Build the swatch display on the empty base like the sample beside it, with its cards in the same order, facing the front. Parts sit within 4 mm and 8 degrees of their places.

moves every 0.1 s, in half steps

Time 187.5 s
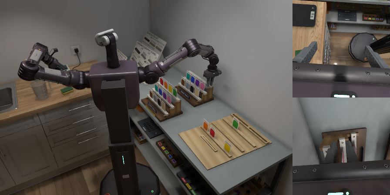C534 R610746640496600498411495454020e563644592 L345700638558577527543500410110e331646542

R517536398e498494448
R514530396499502497500e496492449
R512528395
R510528394501502498500
R510528394501502498500
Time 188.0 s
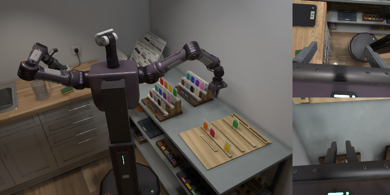C534 R614755611497600499410497456020e562642577 L344700638558577527543500410110e331646542

R506524393501502498500
R499520393
R488514391501502498500
R480510393
R472504395499502497500
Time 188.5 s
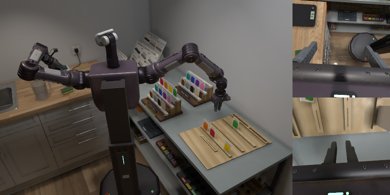C534 R612760582498600500410498457020e557640565 L344700638558577527543500410110e331646542

R463498396
R458494397501502498500
R453494401e459474471
R452494403e471466512
R456494408500502500500e485466541
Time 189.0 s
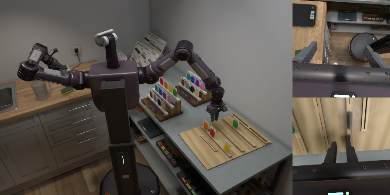C534 R600758554500600500409500458020e547633558 L344700638558577527543500410110e331646542

R468504436e502484537
R483514467e513500523
R494514487e512504511
hold
hold
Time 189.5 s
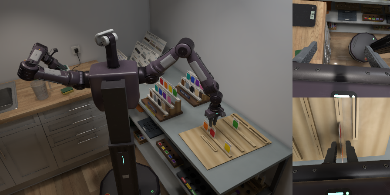C534 R597760547500600500409500459020e548631563 L344700638558577527543500410110e331646542

hold
hold
hold
hold
R502502501
hold
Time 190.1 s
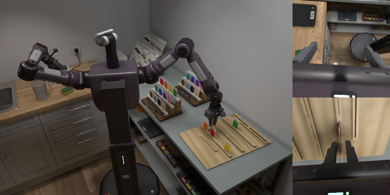C534 R597761547500600500409500459020e549631563 L344700638558577527543500410110e331646542

hold
hold
R498514499e511508509
R498530499e522518517
R501536498499500497500e524522511
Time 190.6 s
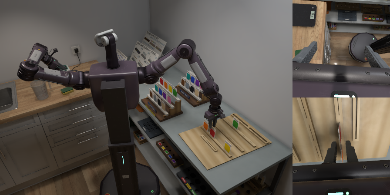C534 R596765547500600500409500459020e551633565 L344700638558577527543500410110e331646542

R501532498
R500520500
hold
hold
R498498499500500500480
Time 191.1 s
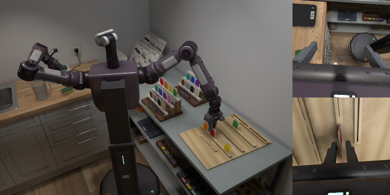C534 R597769547501600500409501459020e554636565 L344700638558577527543500410110e331646542

hold
hold
hold
hold
hold
R500496500
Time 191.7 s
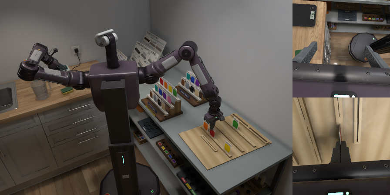C534 R597769547501600500409501459000e554636565 L344700638558577527543500410110e331646542

R500478500e494486516
R501454503e487472534
R506430516e480462556
R514416536e471458562
R525428560e472466549
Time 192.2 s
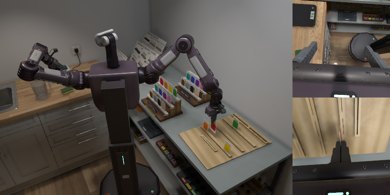C534 R598754551501600500409501459000e549628576 L344700638558577527543500410110e331646542

R534446578501498503500
R539456586
R541460590
R539462589
R538462590499498502500
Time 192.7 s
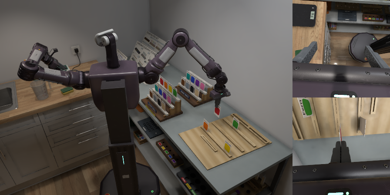C534 R609741575499600500409499458000e545624584 L344700638558577527543500410110e331646542

R535462593
R531466595
R527470597
R521474598500498500500
R516480599e507510536
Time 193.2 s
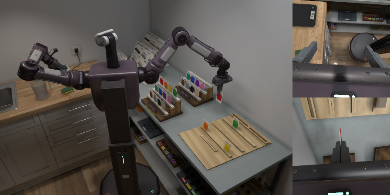C534 R617732602499600499410498457000e545625592 L344700638558577527543500410110e331646542

R509484602e508512539
R505486604501498503500e509514537
R501488604e509516537
R495492602
R487492602
